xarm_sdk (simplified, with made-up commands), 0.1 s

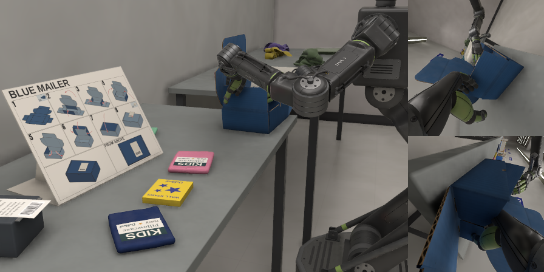R 467 -140 49, 87 -7 -49, 9 100 1, 0, tips 15 44 122, 21 56 121, 4 56 118, -12 73 122, -28 75 109. L 485 188 143, 39 -29 -87, 20 95 -22, 57, tips 15 -11 125, 21 -83 125, 4 -83 125, -12 -83 122, -27 -86 109. Base. Camera 55 1624 466, 33 -90 -30, -94 -34 -1
right.set_servo_cartesian([466.9, -140.0, 49.1, 179.1, 60.5, 174.2])
right.set_gripper_position(0)
right.move_thumb(14.7, 43.5, 122.1)
right.move_index(21.0, 56.0, 121.3)
right.move_middle(4.3, 55.6, 118.4)
right.move_ring(-12.5, 73.1, 122.0)
right.move_little(-27.8, 75.3, 109.2)
left.set_servo_cartesian([484.7, 187.7, 142.8, -165.6, 25.6, 174.5])
left.set_gripper_position(504)
left.move_thumb(15.3, -11.1, 124.5)
left.move_index(21.2, -82.9, 125.3)
left.move_middle(4.3, -83.1, 125.3)
left.move_ring(-12.5, -83.2, 122.0)
left.move_little(-27.1, -85.8, 109.0)
base.move(0.0, 0.0, 0.0)

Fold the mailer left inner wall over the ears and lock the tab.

right.set_servo_cartesian([467.6, -141.2, 41.7, 179.5, 60.2, 174.4])
right.move_thumb(21.2, 68.8, 108.5)
right.move_index(20.3, 44.2, 116.2)
right.move_middle(4.7, 45.6, 113.3)
right.move_ring(-12.5, 73.0, 122.0)
right.move_little(-27.7, 75.1, 109.2)
left.set_servo_cartesian([482.6, 158.2, 144.4, -168.1, 27.9, 174.6])
left.move_thumb(15.4, -11.1, 124.6)
left.move_index(21.3, -82.8, 125.3)
left.move_middle(4.4, -83.6, 125.3)
left.move_ring(-12.5, -83.9, 122.0)
base.move(0.1, 0.0, 0.0)
